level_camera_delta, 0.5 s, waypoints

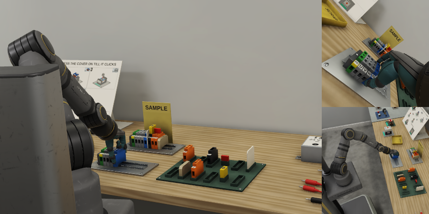R -167 516 1503, 4 98 18, 48 -18 86, 35, tips 11 7 104, 12 72 105, 6 38 53. Base. Camera 555, -2 24 97, 100 7 0

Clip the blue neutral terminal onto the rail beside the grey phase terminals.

R497516500500500500485t506546484i506455483m500500500 B500500500
